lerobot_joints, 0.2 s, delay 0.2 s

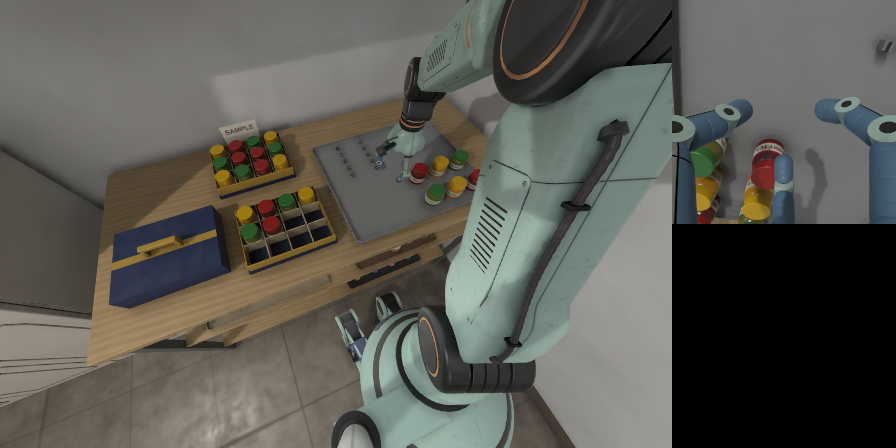R joints 22 13 108 6 50 -10, 396 -158 928, -1 2 -100, 96 -27 -1, 58, tips 0 -37 147, 32 18 147, -32 18 146. Torso joints 203. Base. Camera 36 185 1433, 44 -19 -88, -39 -92 0
{"j1.pos": 21.9, "j2.pos": 13.0, "j3.pos": 108.4, "j4.pos": 6.0, "j5.pos": 49.9, "j6.pos": -10.0, "grip.pos": 41, "thumb_x.pos": 0.0, "thumb_y.pos": -37.3, "thumb_z.pos": 146.6, "index_x.pos": 32.3, "index_y.pos": 18.3, "index_z.pos": 146.9, "middle_x.pos": -32.0, "middle_y.pos": 18.3, "middle_z.pos": 146.2, "t1.pos": 203.0, "forward.pos": 0.0, "left.pos": 0.0, "turn_left.pos": 0.0}

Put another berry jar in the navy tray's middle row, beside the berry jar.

{"j1.pos": 31.5, "j2.pos": 19.0, "j3.pos": 100.2, "j4.pos": 7.1, "j5.pos": 52.8, "j6.pos": -19.9, "grip.pos": 41, "thumb_x.pos": 0.0, "thumb_y.pos": -37.6, "thumb_z.pos": 146.6, "index_x.pos": 32.9, "index_y.pos": 18.4, "index_z.pos": 146.8, "middle_x.pos": -32.3, "middle_y.pos": 18.2, "middle_z.pos": 146.1, "t1.pos": 203.1, "forward.pos": 0.0, "left.pos": 0.0, "turn_left.pos": 0.0}
